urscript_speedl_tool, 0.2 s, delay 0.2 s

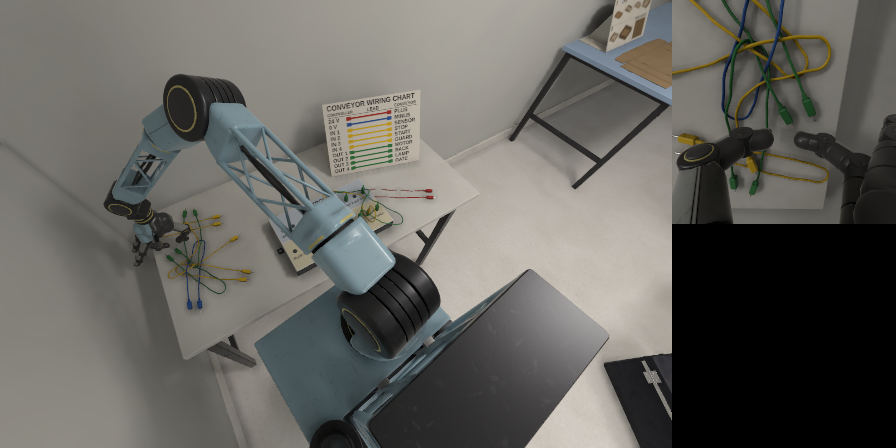R -600 928 498, 2 100 0, -89 2 -45, 24, tips 0 -25 158, 30 125 157, 0 22 160, -30 125 157. Base. Head -37 58. Camera 969, 0 85 53, 100 0 0

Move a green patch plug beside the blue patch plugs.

speedl(in_tool([0.017, -0.001, 0.017, -0.02, -0.01, -0.05]), a=5)
rq_move(215)
set_thumb([0.000, 0.000, 0.000])
set_index([0.000, 0.000, 0.000])
set_middle([0.000, 0.000, 0.000])
set_ring([0.000, 0.000, 0.000])
set_base([0.000, 0.000, 0.00])
set_head([0.00, 0.00])
